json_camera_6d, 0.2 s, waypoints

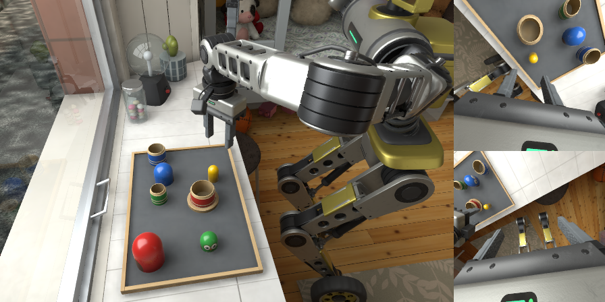R 16 -315 779, -3 75 66, 8 -66 75, 110. L -18 -32 729, -2 75 66, -77 -43 46, 49. Base. Camera 612, 3 -75 -66
{"right": {"position": [0.016, -0.315, 0.779], "rotation": [-0.996, -0.074, 0.044, 0.082, -0.661, 0.746], "gripper": 0.110}, "left": {"position": [-0.018, -0.032, 0.729], "rotation": [-0.633, 0.505, -0.587, -0.774, -0.432, 0.463], "gripper": 0.049}, "base": [0.000, 0.000, 0.000]}

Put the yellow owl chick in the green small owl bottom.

{"right": {"position": [0.016, -0.315, 0.779], "rotation": [-0.996, -0.073, 0.044, 0.082, -0.661, 0.746], "gripper": 0.110}, "left": {"position": [-0.030, -0.005, 0.752], "rotation": [-0.618, 0.510, -0.599, -0.786, -0.423, 0.451], "gripper": 0.049}, "base": [0.000, 0.000, 0.000]}
